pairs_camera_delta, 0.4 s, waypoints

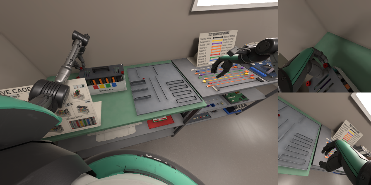R 436 -107 523, 2 65 76, 2 -76 65, 28, tips 15 25 124, 24 68 125, 7 68 125, -10 40 66, -21 39 60. L -414 -180 659, 1 63 77, 100 3 -4, 15, tips 15 -30 124, 24 -61 125, 6 -60 125, -10 -40 66, -22 -39 59. Base. Head 17 49. Camera 571, -1 -64 -77

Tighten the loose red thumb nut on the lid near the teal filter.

R: position x=+0 y=+0 z=+0 rotation rx=+0.0 ry=-0.1 rz=+0.0 thumb thumb_x=+0 thumb_y=+0 thumb_z=+0 index index_x=+0 index_y=-1 index_z=+0 middle middle_x=+0 middle_y=+0 middle_z=+0 ring ring_x=+0 ring_y=+0 ring_z=+0 little little_x=+0 little_y=+0 little_z=+0 | L: position x=+1 y=+0 z=-1 rotation rx=-0.6 ry=+13.6 rz=+17.2 grip=-1 thumb thumb_x=+0 thumb_y=+2 thumb_z=+0 index index_x=+0 index_y=+7 index_z=+0 middle middle_x=+0 middle_y=+0 middle_z=-1 ring ring_x=+0 ring_y=+0 ring_z=+0 little little_x=+0 little_y=+0 little_z=+0 | base forward=+0 left=+0 turn_left=+0.0 | head pan=+0.0 tilt=-0.1
